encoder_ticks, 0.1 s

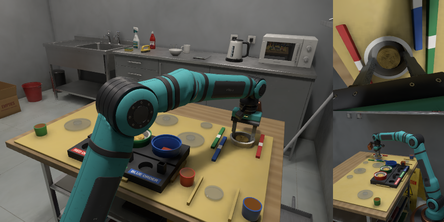R joints 31 20 80 0 79 -24, 749 -407 40, 0 0 -100, 11 99 0, 65. Camera -148 -383 527, 86 31 -41, 35 -94 2
2397,2279,2958,2051,2952,1770,65

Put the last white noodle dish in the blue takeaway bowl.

2397,2279,2958,2051,2953,1770,68
